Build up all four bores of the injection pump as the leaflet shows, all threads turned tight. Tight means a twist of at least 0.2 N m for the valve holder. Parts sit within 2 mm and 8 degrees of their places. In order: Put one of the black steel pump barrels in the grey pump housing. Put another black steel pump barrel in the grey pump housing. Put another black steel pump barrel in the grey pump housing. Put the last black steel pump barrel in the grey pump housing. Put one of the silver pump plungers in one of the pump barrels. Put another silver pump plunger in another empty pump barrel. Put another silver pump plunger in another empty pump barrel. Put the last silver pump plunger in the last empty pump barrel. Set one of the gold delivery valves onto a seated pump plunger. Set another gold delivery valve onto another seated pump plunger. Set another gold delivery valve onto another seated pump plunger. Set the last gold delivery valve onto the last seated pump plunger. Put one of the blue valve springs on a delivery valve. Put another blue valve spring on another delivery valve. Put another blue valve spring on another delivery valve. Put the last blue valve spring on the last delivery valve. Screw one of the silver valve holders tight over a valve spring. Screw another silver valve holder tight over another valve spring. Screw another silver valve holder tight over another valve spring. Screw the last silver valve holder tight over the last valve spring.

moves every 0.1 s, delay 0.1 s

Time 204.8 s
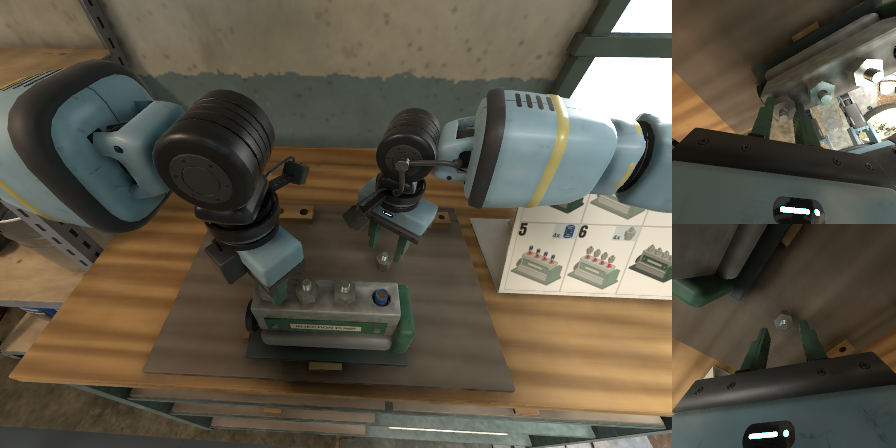C549 R521602321501600500421501561041e589536288 L476585291499600500567501426026e399536290 E503548

L500500500500539500511
L500500500500523500500
hold
hold
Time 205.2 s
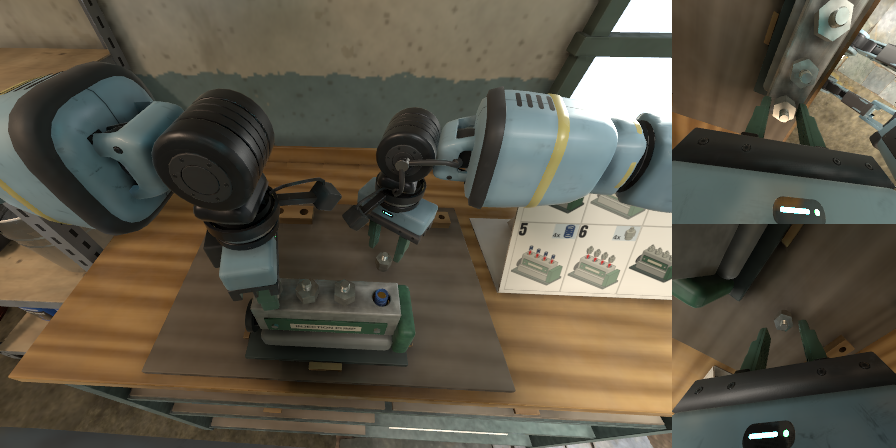C549 R521602321501600500421501561041e589536288 L476585291499600500517500401037e399537290 E503548

hold
hold
L500500500500477500500
L500500500500454500500e499496500
L500500500500445500500
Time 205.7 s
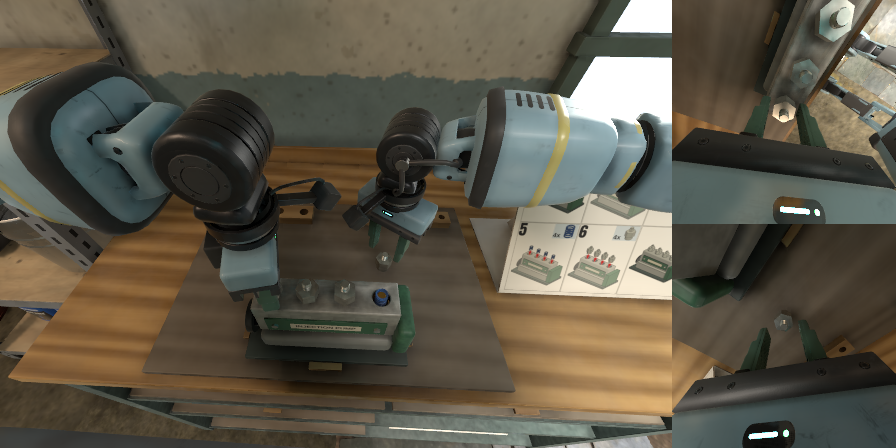C549 R521602321501600500421501561041e589536288 L476585291499600500528500404037e399537290 E503548

L500500500500444500500e499493499
L500499500500444499500
L500500500500444499500
L500501500499444500500e500496500
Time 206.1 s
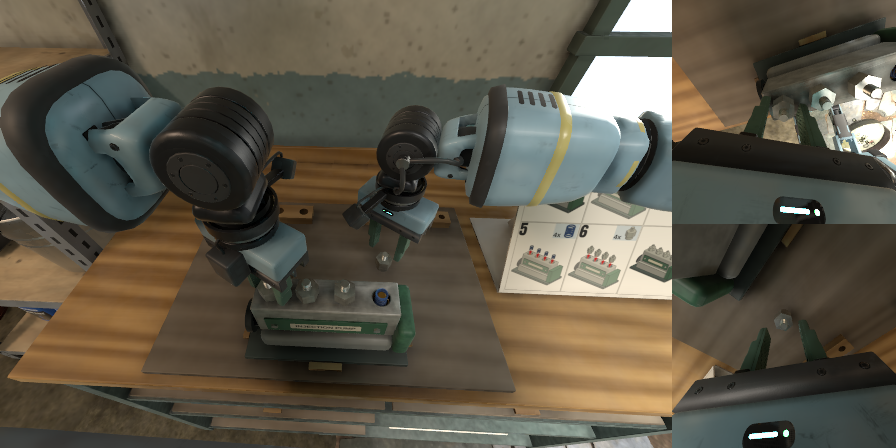C549 R521601321501600501421500561041e589536288 L476584291500600501590501456037e398534290 E503548

L500500500500444500500
L500500500500445500500e501493499
L500499500500445500500
L500500500499444500500
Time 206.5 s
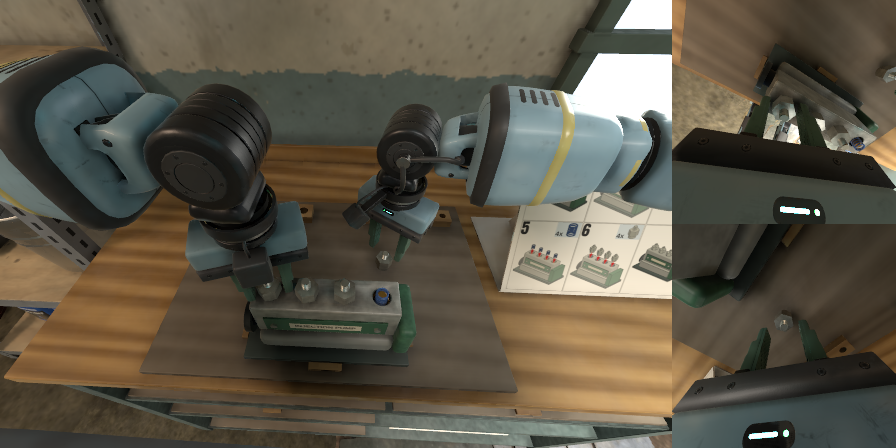C549 R521601321501600501421501561041e589535288 L476584291500600501593500537037e398531289 E503548

L500501500499444500500e499493499
L500500500500444500500
L500500500500444500500
L500500500500444499500e500493499
